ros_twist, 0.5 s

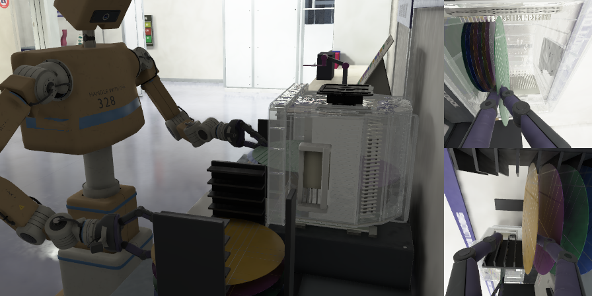R 454 -435 977, 98 20 0, 0 0 -100, 54, tips 0 -36 146, 0 34 147. L 586 40 1090, 93 -36 5, -5 2 100, 0, tips 0 -25 142, 0 -37 158. Base. Camera 885 -1255 1455, -31 91 -29, 95 32 -2

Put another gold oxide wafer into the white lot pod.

right_twist: {linear: {x: 0.000, y: 0.000, z: 0.000}, angular: {x: 0.00, y: 0.00, z: 0.00}}
right_gripper: {position: 0.054}
right_thumb: {thumb_x: 0.000, thumb_y: 0.000, thumb_z: 0.000}
right_index: {index_x: 0.000, index_y: 0.000, index_z: 0.000}
left_twist: {linear: {x: 0.101, y: -0.001, z: -0.007}, angular: {x: -0.02, y: -0.02, z: 0.00}}
left_gripper: {position: 0.000}
left_thumb: {thumb_x: 0.000, thumb_y: 0.000, thumb_z: 0.000}
left_index: {index_x: 0.000, index_y: 0.000, index_z: 0.000}
cmd_vel: {linear: {x: 0.000, y: 0.000}, angular: {z: 0.000}}
